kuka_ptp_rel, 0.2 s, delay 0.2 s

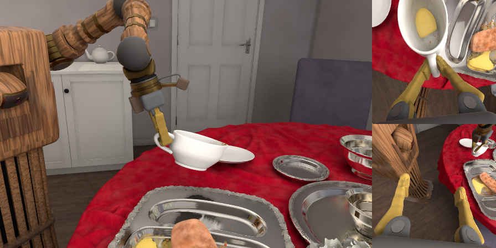R joints 163 67 28 104 -13 -82 113, 356 -271 359, -16 80 -58, 98 6 -20, 100. L joints 123 17 49 88 -75 -64 -69, 565 146 178, 27 17 -95, 76 -64 10, 3. Torso joints 321. Camera 936 -365 438, -49 81 -33, 85 53 3

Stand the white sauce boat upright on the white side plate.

R: PTP_REL {A1 0.02, A2 0.08, A3 -0.04, A4 0.05, A5 -0.07, A6 0.02, A7 -0.02}
L: PTP_REL {A1 0.56, A2 3.81, A3 -3.46, A4 1.70, A5 -3.49, A6 0.51, A7 2.86}
L: GRIP(0.2)
